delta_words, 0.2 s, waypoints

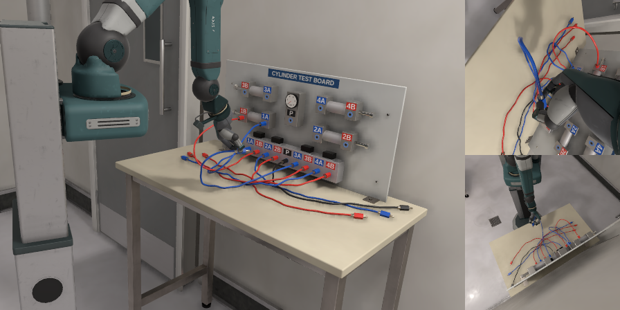R 52 396 1248, 71 68 -19, -19 43 88, 3, tips 18 34 107, 19 59 109, 6 45 62. Base. Camera 1396, 2 31 95, 100 -5 0

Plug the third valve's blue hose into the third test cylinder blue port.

R left 35 up 13 away 35 tipnear 3 ccw 9 tipleft 1 close 3t502523484i505477482m500500501 B500500500
